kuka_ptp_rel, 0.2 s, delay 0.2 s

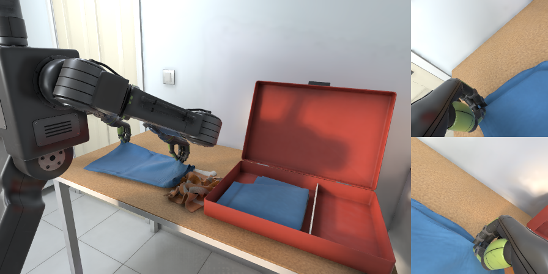R joints 62 37 -88 104 23 -77 89, 511 -138 55, 5 0 -100, 98 -20 5, 0, tips 18 48 120, 21 59 126, 4 54 124, -13 52 122, -27 53 109. L joints 55 48 -76 97 30 -57 61, 551 227 52, 5 1 -100, -100 0 -5, 0, tips 17 -48 121, 24 -58 126, 4 -55 124, -13 -51 122, -27 -52 109. Torso joints 468. Base. Camera -297 -704 501, 84 44 -33, 48 -88 4

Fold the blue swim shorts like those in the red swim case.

R: PTP_REL {A1 0.64, A2 -1.16, A3 0.43, A4 -2.76, A5 0.97, A6 1.14, A7 -1.35}
L: PTP_REL {A1 1.03, A2 -1.24, A3 0.19, A4 -2.80, A5 1.45, A6 0.70, A7 -1.84}
SET_torso({t1 2.1})
